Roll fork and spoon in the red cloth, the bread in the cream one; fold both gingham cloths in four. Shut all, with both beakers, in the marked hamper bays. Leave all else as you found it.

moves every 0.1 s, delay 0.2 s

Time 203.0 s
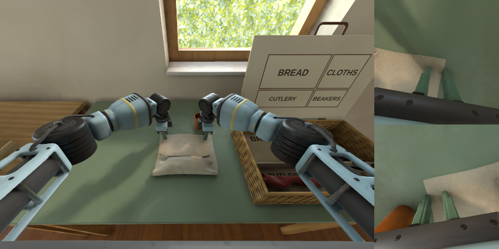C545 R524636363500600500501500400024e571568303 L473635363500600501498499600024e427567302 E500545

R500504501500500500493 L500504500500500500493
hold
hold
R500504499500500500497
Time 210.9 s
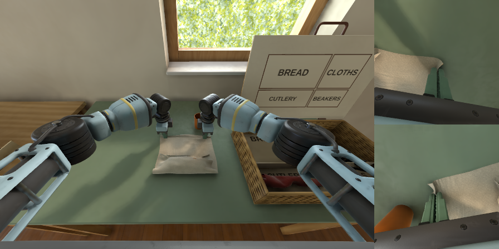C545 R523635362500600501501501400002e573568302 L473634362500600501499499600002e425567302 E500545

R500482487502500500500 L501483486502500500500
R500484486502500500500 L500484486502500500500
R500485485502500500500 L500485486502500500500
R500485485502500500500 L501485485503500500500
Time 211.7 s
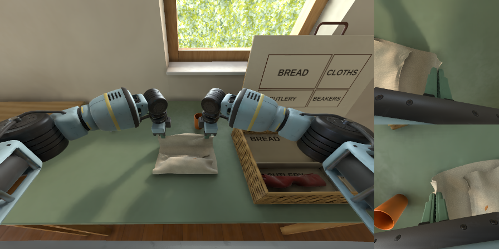C545 R523622351500600509501509400002e587563301 L473621351500600510498490600002e411560300 E500545

R500491481503500500500 L501491480503500500500
R500493479503500500500 L501493479503500500500
R500492479503500500500 L501493480503500500500
R500493479502500500500 L500493480502500500500
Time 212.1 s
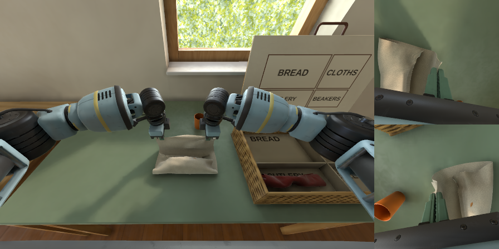C545 R524616343500599514501514401002e593560300 L473615343499599514498486599002e406557298 E500545

R500494480502500500500 L500493480503500500500
R500496480503500500500 L501496479503500500500
R500499480504500500500 L501499479503500500500
R500502479504500500500 L500501479504500500500e494498497
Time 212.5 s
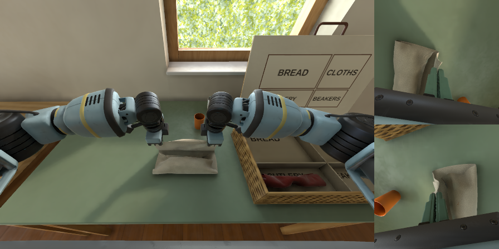C545 R524612334500598518501518402002e597559298 L473611334500598519498481598002e401557296 E500545

R501503479504500499500 L500503479504500500500
R501503479504500499500e505499498 L501503479504500500500
R500504479504500500500 L501504479504500500500
R500506481504500500500 L500506480504500500500
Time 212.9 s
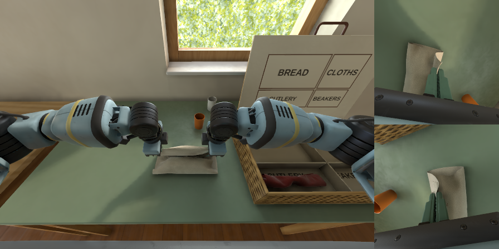C545 R524612326500597524501524403002e600560297 L474611326500597524498476597002e398556295 E500545

R500510482504500500500 L500510482504500500500
R500512483504500500500 L501512483504501500500
R500514484504500500500 L501514483504501500500
R500515485504500500500 L500515484504500501500
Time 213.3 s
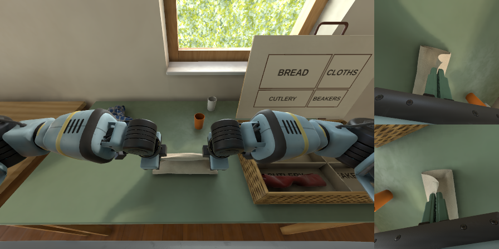C545 R524614318500595530501530405002e601561296 L474613317500595530498470595002e397558293 E500545

R500515486504500500500 L500516485504500501500
R500517488503500500500 L500517488503500500500
R500519490503500500500 L500519491503500500500
R500521493503499500500 L500521493503500500500
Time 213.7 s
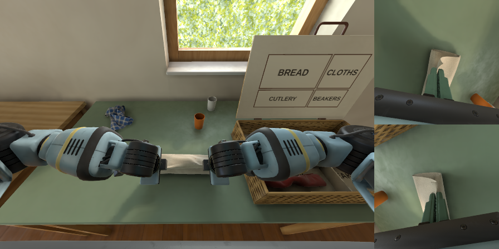C545 R524621310500593537501537407002e601566295 L474620309499593537499463593002e397563293 E500545

R500521496503499500500 L500521495503500500500e503511498
R501517498503500500500 L500517498503500500500
R500512500503500500500 L500513500503500500500
R500508500 L500508500
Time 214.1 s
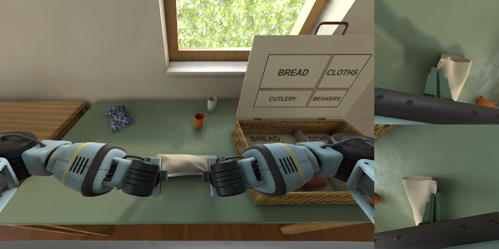C545 R524630307500591541502541409002e601572293 L474629306499591541498459591002e398569292 E500545

hold
hold
hold
hold
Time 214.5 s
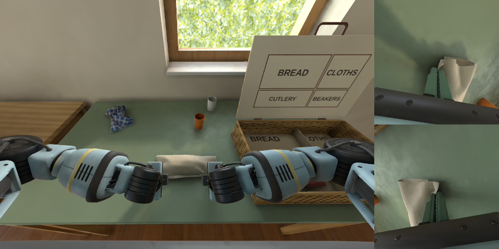C545 R524634307500590543502543410002e601574293 L474633306499590544498456590002e399571292 E500545

R500500499499501500500 L499500498499501500500
R500500497 L499500496498501500500
R500500496498500500500 L500500496498500500500
R500500496 L500500496498500500500
R500500498499500500500
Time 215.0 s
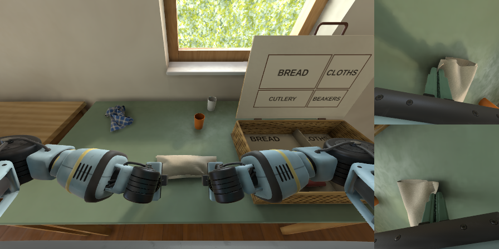C545 R524634306500591542501542409002e601574293 L474633305500591542499458591002e398571291 E500545

L500500499
hold
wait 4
R500500500500500500514 L500500500500500500514
hold
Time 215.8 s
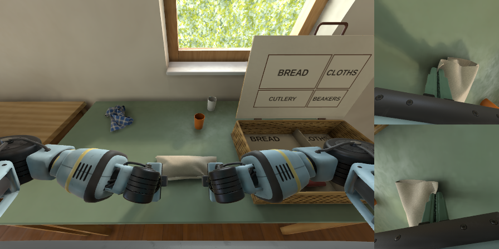C545 R524634305500591541501541409002e601575293 L474633305500591541499459591002e398571291 E500545

hold
hold
hold
hold
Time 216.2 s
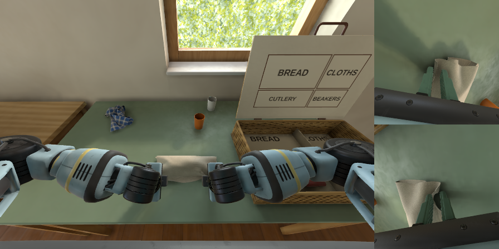C545 R524634305500591541501541409016e601575293 L474633305500591541499459591016e398571291 E500545

R500501497498500500500 L500501497498500500500
R500501494495500500500 L500501494495500500500
R500502491492500500500e502496501 L500502492493500500500
R501502488491500501500 L501502490492500500500
R501502485490500500500 L501502487491500500500
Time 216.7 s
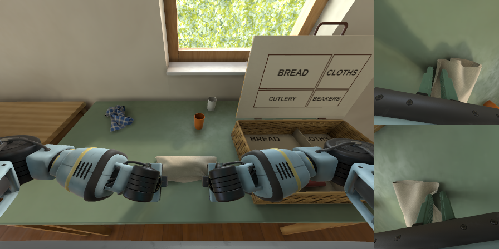C545 R524634303500593536501536407016e601575292 L474633303500593536499464593016e398571291 E500545

R500500484490500500500 L501500485491500500500
R499494487491500500500 L500497486491500500500
R500488491492500500500 L500493488491500500500
R500483495494500500500 L500487491492500500500
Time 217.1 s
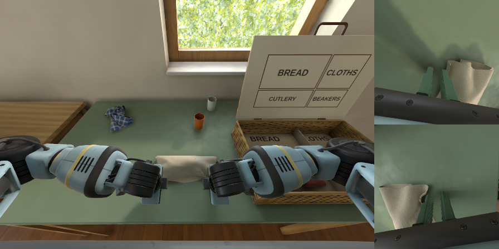C545 R524634297500597522501522403016e601574292 L474633297500597524499476597016e398571291 E500545

R500480497495500500500 L500483494494500500514
R500478498495499500500 L500481495495500500500
R499479499495499500540 L497483496495499500500e496487502
R494484504496500500540 L492485499496499500500
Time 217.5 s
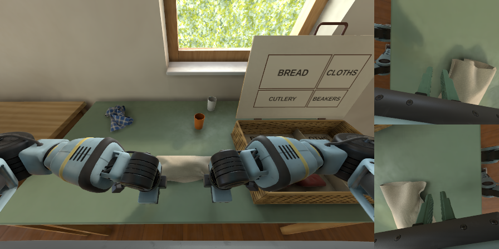C545 R524627295500599514501514401016e602571293 L474628294500599514499486599026e397569292 E500545

R489490510498500500540 L486488501497500500500
R486493514498500500540 L483489502498500500500
R484494515498500500540 L483490502498500500500
R485494515498500500529 L483490503498500500500
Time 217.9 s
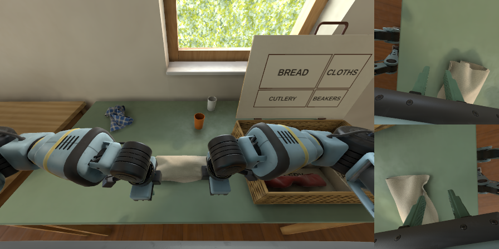C545 R521620298499600509502509400054e600567295 L470621293500600509499491600030e394563291 E500545

R485494515 L483489503498500500500
R485494514499500500500 L483489502498500500500
R485494514498500500500e484493507 L483490502498500500500
R485494514 L483490502
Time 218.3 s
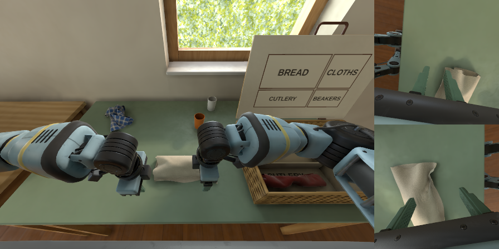C545 R514617304500600506502506400090e593566298 L462616294500600506499494600030e386560286 E500545

R485494515499500500500 L483489502498500500500
R485494514498501500500 L483489502
R485494514498500500500 L483490503498500500500
R485494514 L484490502
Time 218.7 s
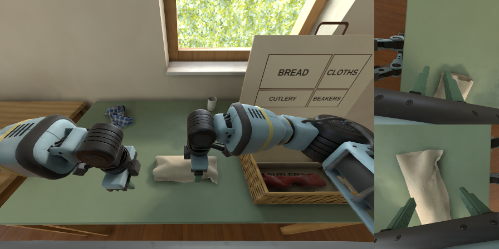C545 R508615310500600503501503400090e586563301 L455612295500600503499497600030e380557281 E500545

R485494514499500500500 L484490502498500500500
R488495512 L486491502
R491496509499500500500 L490493502499500500500
R495498505 L495497501
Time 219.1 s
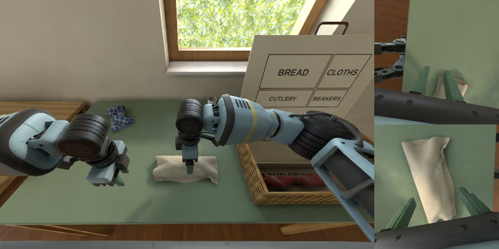C545 R501612316500600501501501400090e579562303 L448608296500600500499500600030e374554275 E500545

hold
hold
hold
R500504501500500500504
R500509503
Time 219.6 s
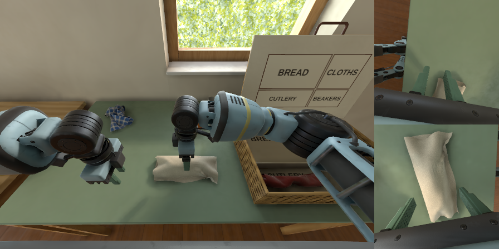C545 R500611318500600500501500400090e576561304 L446606296500600500499500600030e372553273 E500545

R500515506
R499518507
R499519506
R499519504
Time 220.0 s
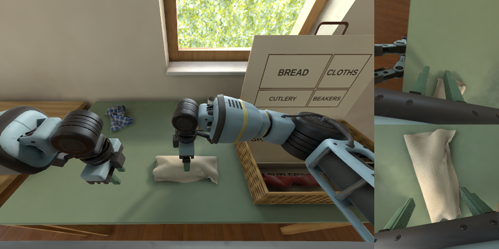C545 R500616319500600500501500400094e576563303 L446606296500600500499500600030e372553273 E500545

R499520502500500501500
R500520501
R500516500
R500512500e499502499
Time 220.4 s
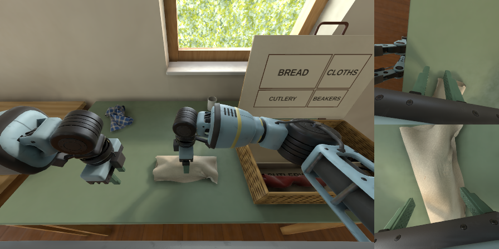C545 R499625321500600500501500400094e575567303 L446606296500600500499500600030e372553273 E500545

R500506500
R500502500
hold
hold
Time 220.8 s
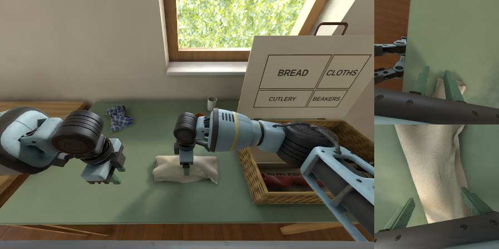C545 R499629321499600500501500400094e575569302 L446607296500600500499500600030e372553273 E500545

hold
R500500500
R500502500
R500504500
R500505500
R499505500500500499500
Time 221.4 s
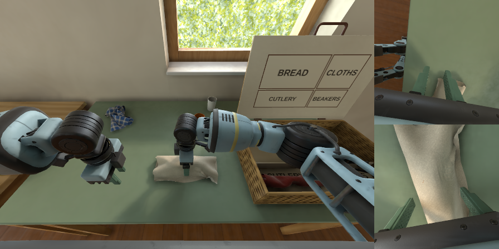C545 R499630321499600500501500400094e575570302 L446607296500600500499500600030e372553273 E500545

R499506500
R500506500
R501505501
R500504501
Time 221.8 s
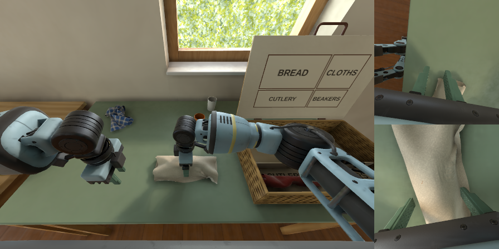C545 R499632321500600500501500400094e574571302 L446607296500600500499500600030e373553273 E500545

R500504500
hold
hold
hold
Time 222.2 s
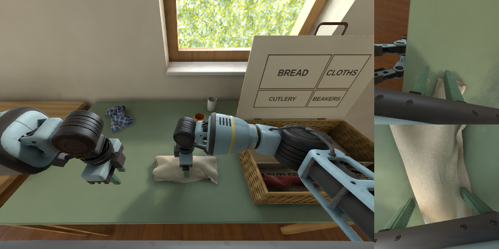C545 R499634321500600500501500400094e574572302 L446607296500600500499500600030e372553273 E500545

R500500500500501500497
hold
R500500500500500500497
hold
R500500500500500500497
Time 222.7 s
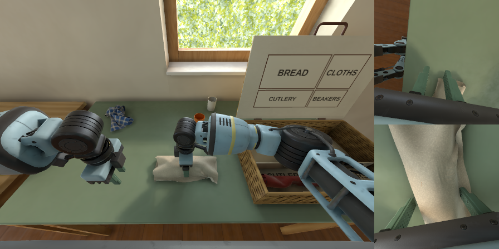C545 R499634321500600500501500400091e574572302 L446607296500600500499500600030e372553273 E500545

hold
R500500500500500500497
hold
R500500500500500500497
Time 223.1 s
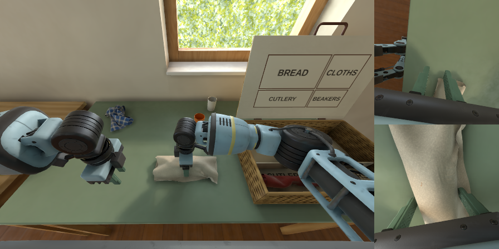C545 R499634321500600500501500400086e574572302 L446607296500600500499500600030e372553273 E500545

hold
R500500500500500500497
hold
R500500500500500500497
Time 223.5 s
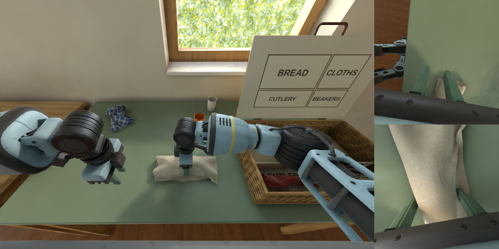C545 R499634321500600500501500400080e574572302 L446607296500600500499500600030e372553273 E500545

hold
R500500500500500500497
hold
R500500500500500500497
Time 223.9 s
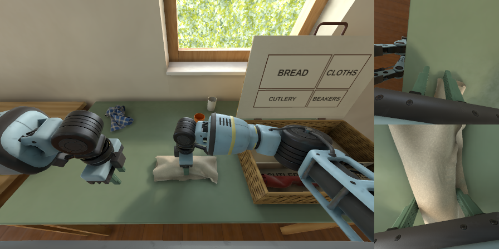C545 R499634321500600500501500400074e574572302 L446607296500600500499500600030e372553273 E500545

hold
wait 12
R500495500
R500490500
R499485500
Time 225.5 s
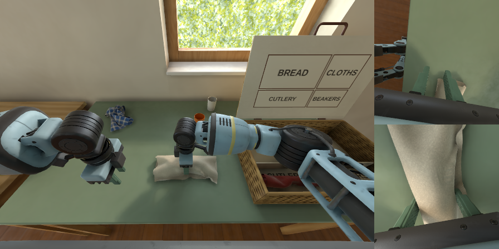C545 R499634321500600500501500400069e574572302 L446607296500600500499500600030e372553273 E500545

R499482500500500500497
R500480500500499500496
R501480500500499500508
R502481500
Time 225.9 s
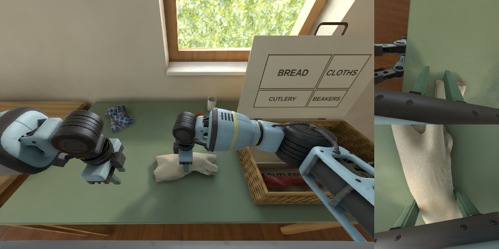C545 R499627321500600500501500400068e574569302 L446607296500600500499500600030e372553273 E500545

R503481501
R505481502
R507482502
R508482502
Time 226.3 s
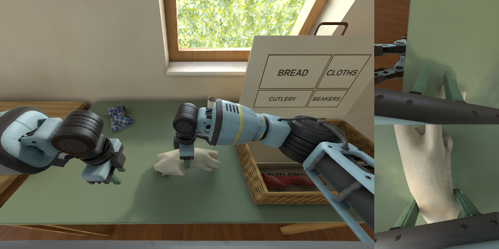C545 R500619321500600500502500400068e575565303 L446607296500600500499500600030e372553273 E500545

R508482502e508488501
R507482502e507488501
R507482502e507489500
R508482502
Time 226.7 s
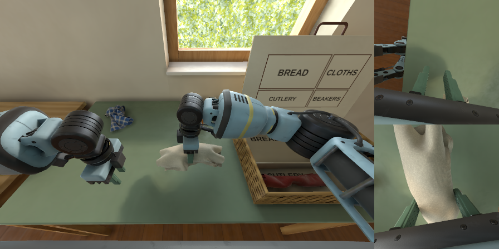C545 R503611322500600500502500400068e578561303 L446607296500600500499500600030e372553273 E500545

R508482502
R507483502
R507482502
R508481503
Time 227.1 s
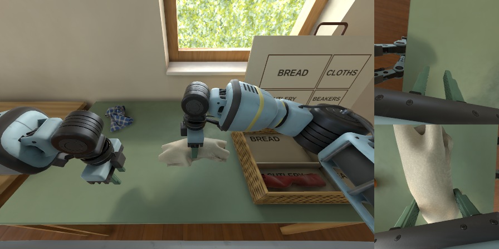C545 R506604323500600500502500400068e581557303 L446607296500600500499500600030e372553273 E500545

R508482502
R506486501
R504489502
R502494501
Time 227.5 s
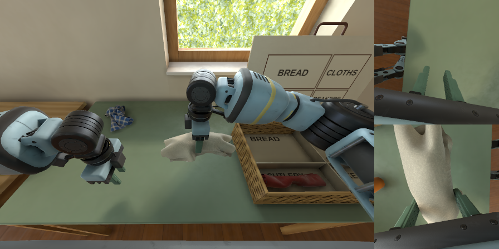C545 R510596324500600500502500400068e583553303 L446607296500600500499500600030e372553273 E500545

R501498500
hold
hold
hold
